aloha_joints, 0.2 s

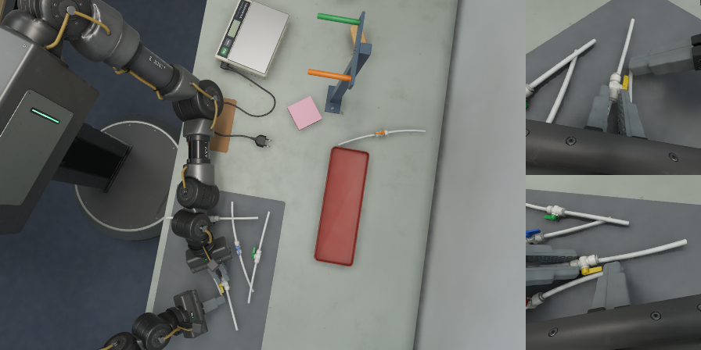R joints 46 43 -74 97 -24 -22 -114, 579 -158 18, 53 52 -67, 70 -71 -1, 0. L joints 36 7 -68 87 -11 -51 -134, 557 -100 19, 60 -48 -64, -66 -75 -6, 13. Torso joints 796. Base. Camera 576 93 1175, -4 10 -99, 89 46 1
[0.627, 0.129, -1.187, 1.525, -0.188, -0.889, -2.347, 0.11, 0.798, 0.743, -1.292, 1.697, -0.410, -0.386, -1.998, 0.00, 0.796, 0.000, 0.000, 0.000]

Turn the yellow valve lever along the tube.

[0.595, 0.128, -1.043, 1.510, -0.382, -0.799, -2.214, 0.00, 0.798, 0.743, -1.293, 1.696, -0.411, -0.386, -1.998, 0.00, 0.796, 0.000, 0.000, 0.000]
